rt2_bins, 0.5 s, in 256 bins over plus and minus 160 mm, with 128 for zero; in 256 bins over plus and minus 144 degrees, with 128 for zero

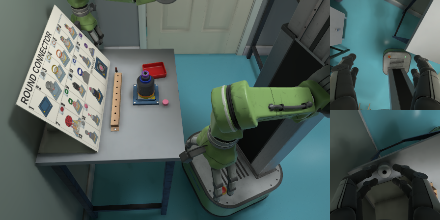R 556 -483 50, -1 0 -100, -75 66 0, 34, tips 18 -25 146, 18 25 147, -18 25 147, -18 -25 146. L 404 200 155, 0 0 -100, 0 -100 0, 126, tips 18 74 147, 18 -74 147, -18 -74 147, -18 74 147. Base. Camera 627 383 749, -26 -52 -81, -92 40 4

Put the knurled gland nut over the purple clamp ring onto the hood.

0 128 129 128 128 128 128 187 128 128 128 128 128 128 128 128 128 128 128 128 128 128 128 128 128 128 0 128 128 128 128 128 128 128 128 128 128 128 128 128 128 128
